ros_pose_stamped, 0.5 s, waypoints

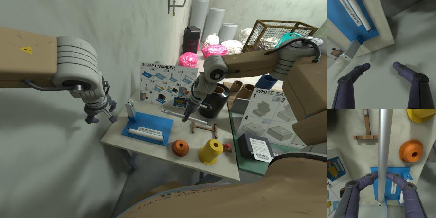R 408 -279 143, 15 14 -98, -77 64 -3, 12, tips 0 -13 146, 0 16 146. L 468 103 258, 42 18 -89, -51 86 -7, 53, tips 0 35 146, 0 -34 146. Base. Head -21 47. Camera 93 -31 625, 63 -24 -74, -36 -93 0
right_pose: {position: {x: 0.4083, y: -0.2792, z: 0.1426}, orientation: {x: -0.422, y: 0.901, z: 0.032, w: 0.099}}
right_gripper: {position: 0.0123}
right_thumb: {thumb_x: 0.0000, thumb_y: -0.0134, thumb_z: 0.1456}
right_index: {index_x: 0.0000, index_y: 0.0156, index_z: 0.1459}
left_pose: {position: {x: 0.4681, y: 0.1028, z: 0.2583}, orientation: {x: -0.262, y: 0.937, z: 0.029, w: 0.230}}
left_gripper: {position: 0.0531}
left_thumb: {thumb_x: 0.0000, thumb_y: 0.0354, thumb_z: 0.1457}
left_index: {index_x: 0.0000, index_y: -0.0343, index_z: 0.1463}
base: {forward: 0.0000, left: 0.0000, turn_left: 0.000}
head: {pan: -0.365, tilt: 0.824}

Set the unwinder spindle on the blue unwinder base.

right_pose: {position: {x: 0.4788, y: -0.1569, z: 0.1600}, orientation: {x: -0.440, y: 0.890, z: -0.022, w: 0.118}}
right_gripper: {position: 0.0000}
right_thumb: {thumb_x: 0.0000, thumb_y: 0.0119, thumb_z: 0.1317}
right_index: {index_x: 0.0000, index_y: -0.0213, index_z: 0.1250}
left_pose: {position: {x: 0.4682, y: 0.1029, z: 0.2584}, orientation: {x: -0.262, y: 0.937, z: 0.028, w: 0.230}}
left_gripper: {position: 0.0534}
left_thumb: {thumb_x: 0.0000, thumb_y: 0.0363, thumb_z: 0.1459}
left_index: {index_x: 0.0000, index_y: -0.0341, index_z: 0.1463}
base: {forward: 0.0000, left: 0.0001, turn_left: 0.000}
head: {pan: -0.363, tilt: 0.824}
